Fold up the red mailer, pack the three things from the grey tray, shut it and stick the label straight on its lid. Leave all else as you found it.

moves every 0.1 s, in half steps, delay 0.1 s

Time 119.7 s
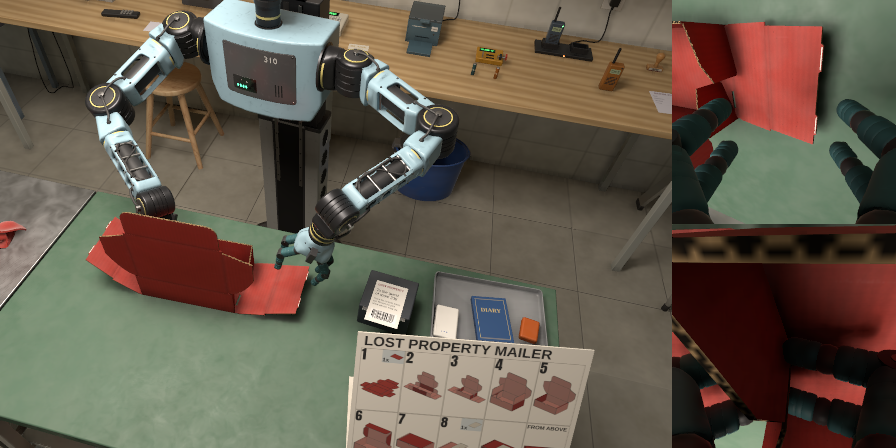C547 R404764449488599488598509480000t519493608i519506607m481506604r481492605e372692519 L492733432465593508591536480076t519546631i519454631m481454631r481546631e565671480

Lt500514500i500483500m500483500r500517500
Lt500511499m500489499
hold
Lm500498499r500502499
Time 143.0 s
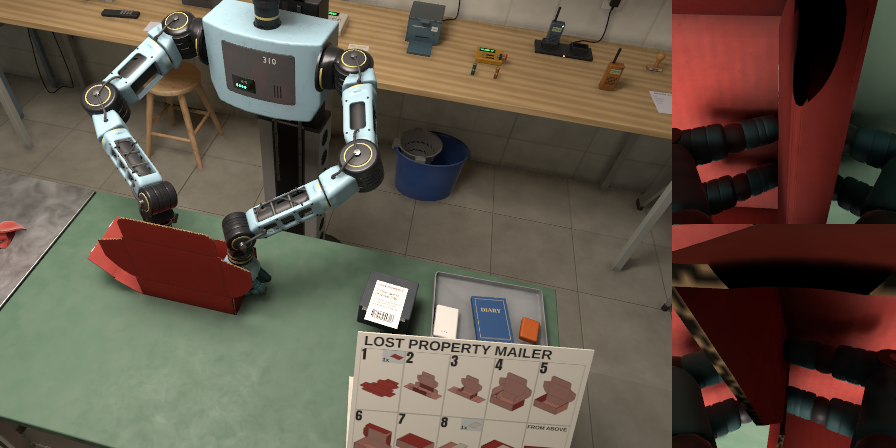C547 R403763449487597480597509479000t519493608i519506608m481506605r481492607e369691521 L457766438494600501598506479008t519516607i519491605m481491605r481515608e527685467

L499496503506500527500t500494495r500488491
Lr500489492
hold
L497498504m500508492
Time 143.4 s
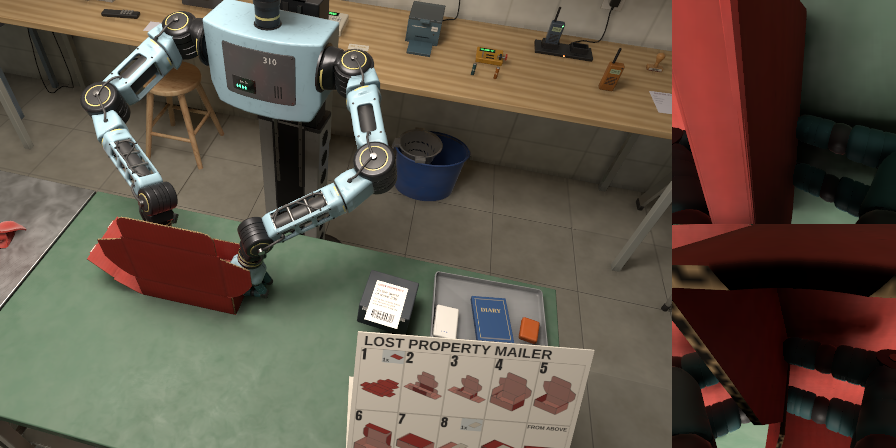C547 R403763449487597480597509479000t519493608i519506608m481506605r481492607e369691521 L457766438478597505595523480005t519513606i519492604m481492605r481512605e534687468

hold
Li500507493
Lr500489493
hold
L499500503499500494500
L499500503496500481500i500508492
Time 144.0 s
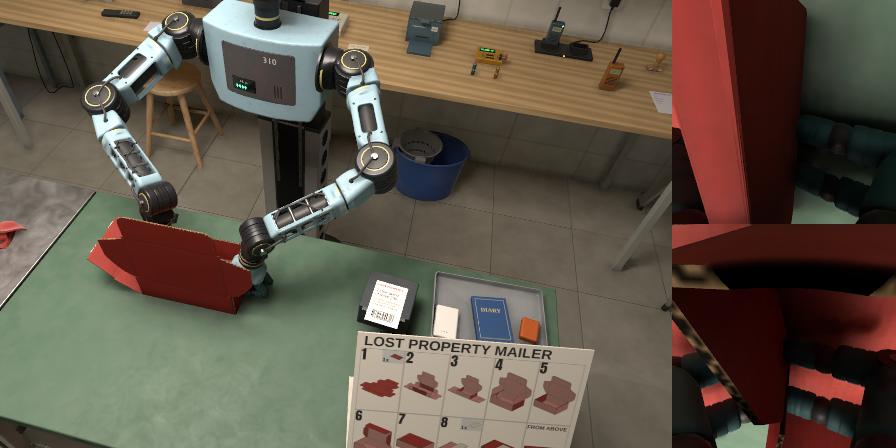C547 R403763449487597480597509479000t519493608i519506608m481506605r481492607e369691521 L457766438477597505595523480005t519513606i519492604m481492605r481512605e534687468

L499502503492502470500r500490493
L499502503491502464500
L499502503490500466500i500507493
L499504503492500474500
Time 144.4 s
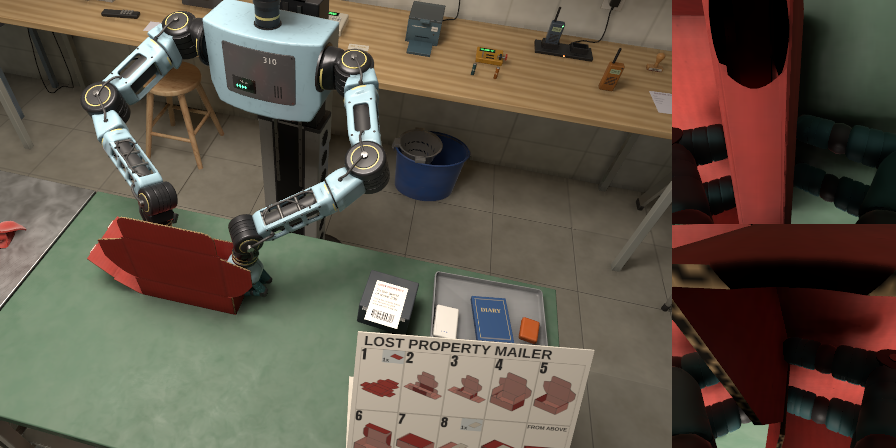C547 R403763449487597481597509479000t519493608i519506608m481506605r481492607e369691521 L457767438492600502597509479004t519513606i519492604m481492604r481512606e529686467

L499506503495500482500r500490493
hold
Lm500508492
L497506504498500492500
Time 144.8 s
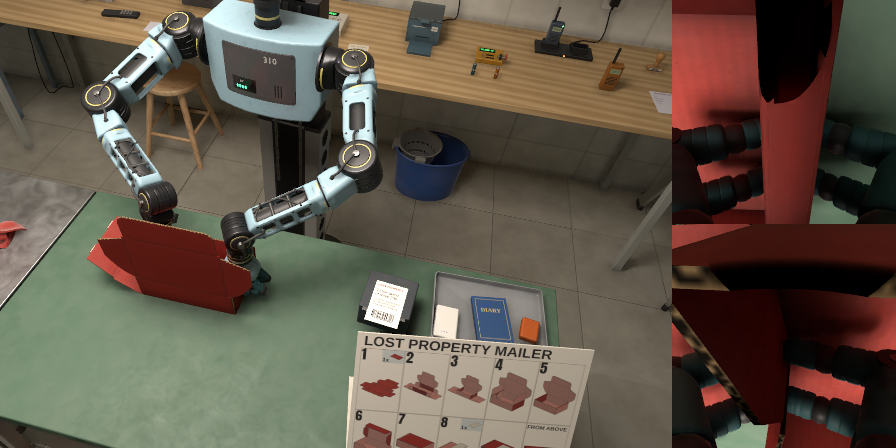C547 R403763449487597481597509479000t519493608i519506608m481506605r481492607e369691521 L458767438499600500598501479004t519512606i519492604m481491604r481511606e525686467

Lt500495496
hold
Rt500508494i500490492m500488489r500513488
Rt500503499i500496498m500496497r500505497 L497504504499500498500
R501496502501500502500t500499500i500501500m500501500r500499500 L497502502502500503500
R497480502505500502500t500497500i500503500m500503500r500497500 L497500504502500503500i500508492
R490458506512500498500t500500499i500500499m500500499r500500499 L497500504501502502500
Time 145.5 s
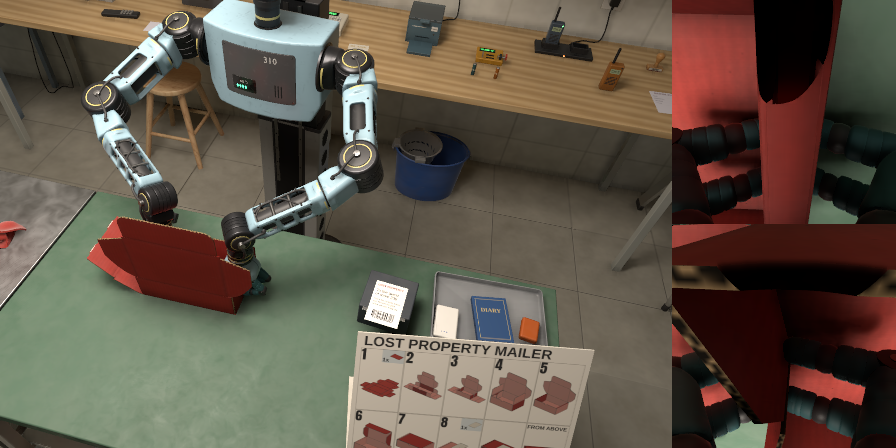C547 R404763449487597481597509479000t519492609i519507608m481506605r481491607e369691521 L458767438497600501598503480004t519512606i519492604m481491604r481511606e525686467

R482422508520502495500t500499499i500502499m500502499r500499499 L499498503500502500500
R476396514526504492500t500494500i500507500m500506501r500495500 L501496502
R464382522518508479500t500484501i500520502m500519505r500482504e465452515 L505496497500502500500r500491493
R450386530506512462500t500493500i500507501m500508503r500492502e436460550 L508494491500506500500m500509491e499492498
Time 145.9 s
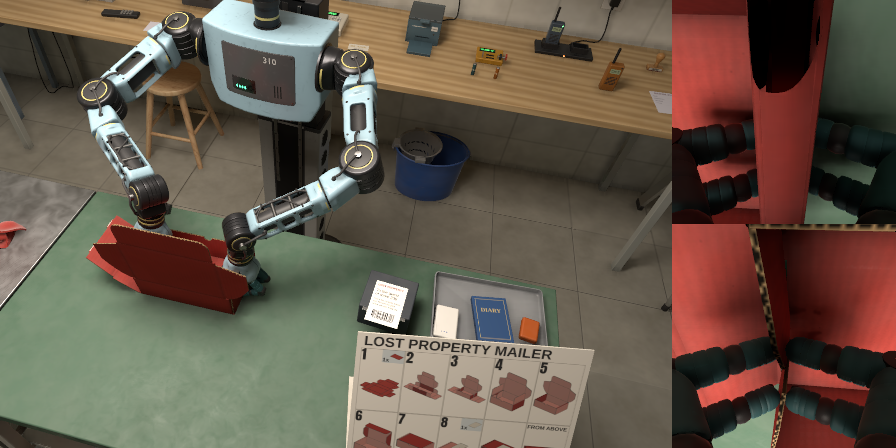C547 R401753450488599490597509479005t519489609i519510608m481509605r481489607e368687521 L457767438496600501598505479004t519512606i519492604m481491604r481511606e526686467

R425406542495516450500t500490502i500511502m500512504r500488504 L511496482498510501500
R405432551492516445500t500496500i500504500m500506501r500495501 L513496479498512501500
R387454557490514446500t500485509i500516510m500517511r500483512 L512498477498514501500
R381472558491510448500t500485513i500516513m500516513r500488511 L514498476500514500500
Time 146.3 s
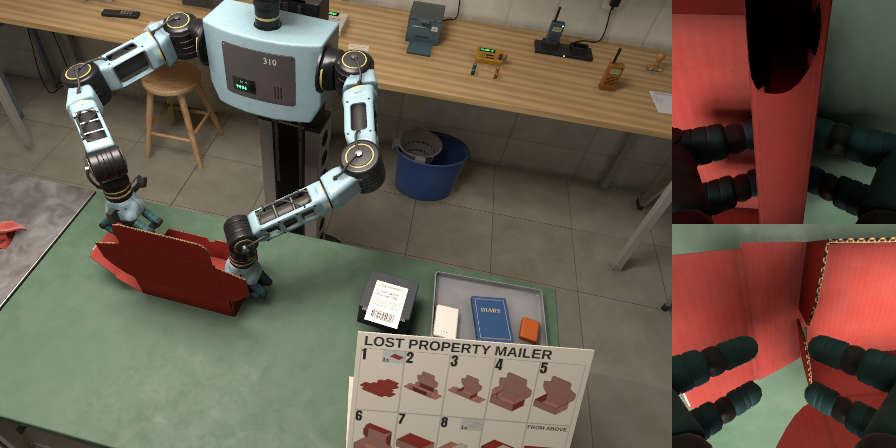C547 R391737456511599491595487472031t519476610i519523610m481523610r481475611e356682532 L458766436495600501597505474004t519512606i519492604m481491604r481511606e526685467

R382498555490508453500t500488510r500489509 L515500478500512500500
R387522552489506456500 L514500480500510500500
R405542544489504465500r500497502 L512500484500508500500
R426550535491502473500 L509498488498508501500
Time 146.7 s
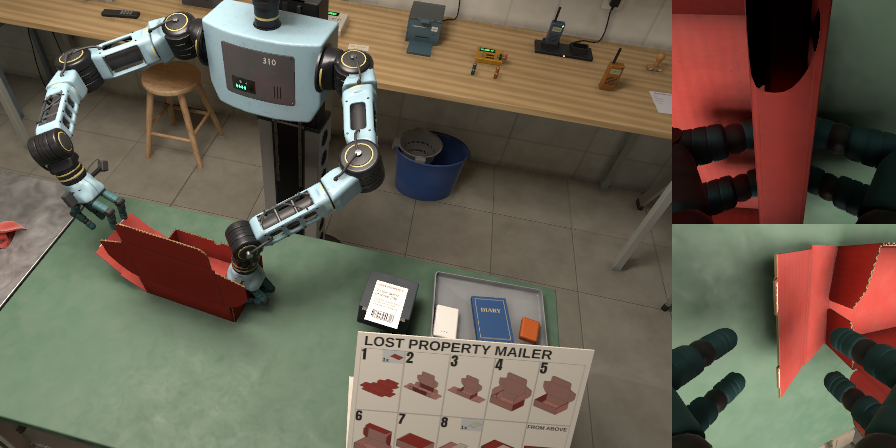C547 R373736464537591485586460469062t519461622i519539622m481539622r481462622e347684549 L461766432496600502594504468004t519512606i519492604m481491604r481511606e526685467

R454538521 L505502493
R478522510498500492500 L504506495499502498500
hold
L503502501499500498500
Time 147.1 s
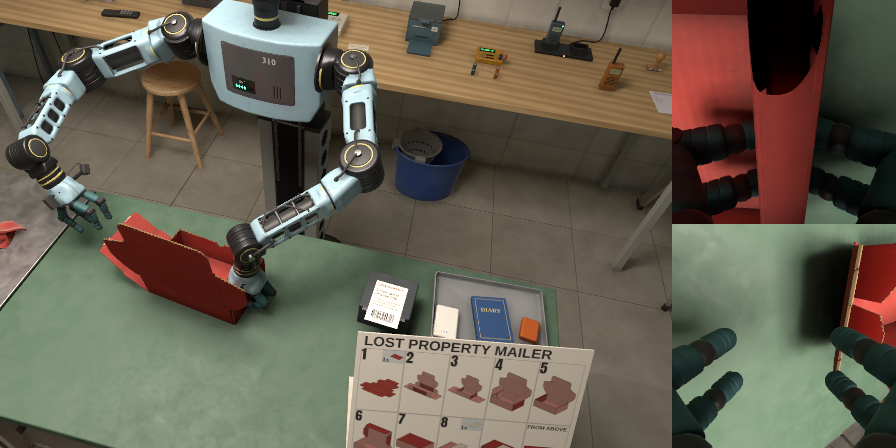C547 R363742468548585481580448470063t519461623i519539623m481539623r481460623e346687554 L461767430496600501593504464004t519512606i519492604m481491604r481511606e526685467

Lr500491494
hold
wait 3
R504498500
R505496502
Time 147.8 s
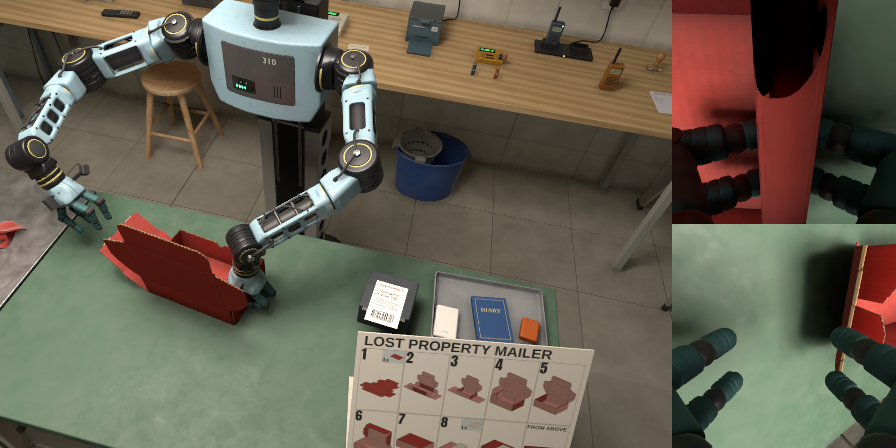C547 R363742468549585481580448470063t519461623i519539623m481539623r481460623e346687554 L461767430497600501593504464004t519512606i519492604m481491604r481511606e525685467

Lm500509490
hold
hold
hold
R504518503498502497500e502504499
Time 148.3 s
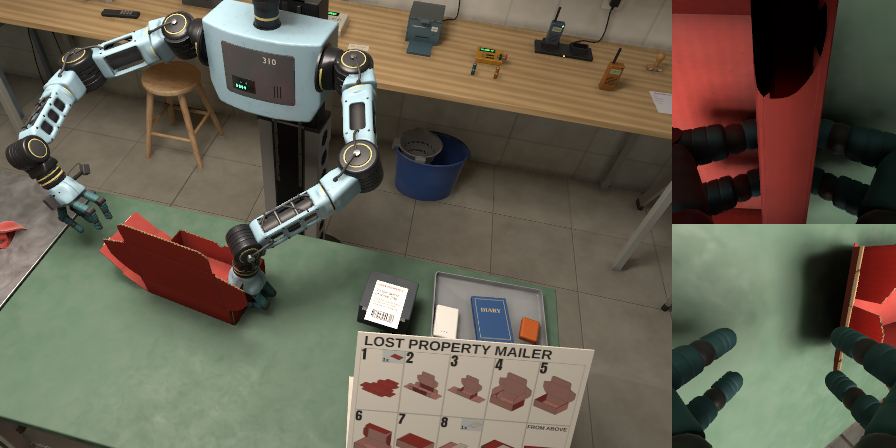C547 R363742468549585481580448470063t519461623i519539623m481539623r481460623e346687554 L461767430497600501593504464004t519512606i519492604m481491604r481511606e525685467

R507538505495504491500e502510503 Lt500496497
R511556508495504487500
R516558507495504487500
R527552499495502487500
